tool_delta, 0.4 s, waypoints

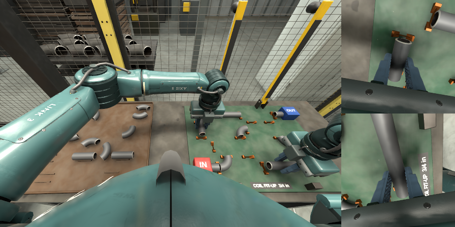R 369 427 146, -1 100 0, 0 0 -100, 26. L 126 426 303, -1 100 0, 100 1 0, 26. Base. Head 0 49. Camera 472, 0 75 66, 100 0 0

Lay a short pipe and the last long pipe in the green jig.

R500500514500500500475 L500500515500500500475 B500500500
